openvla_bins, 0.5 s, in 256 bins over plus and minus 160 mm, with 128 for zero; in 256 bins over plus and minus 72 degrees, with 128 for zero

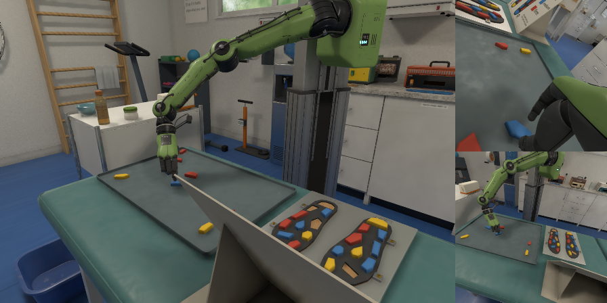R -178 77 937, 7 92 38, 11 37 -92, 15, tips 15 26 125, 15 68 125, 6 44 74, -10 40 66. Base. Camera 452, -2 -93 -36

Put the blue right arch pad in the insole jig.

133 143 133 126 126 133 47 128 128 128 128 128 128 128 128 128 128 128 128 128 128 128
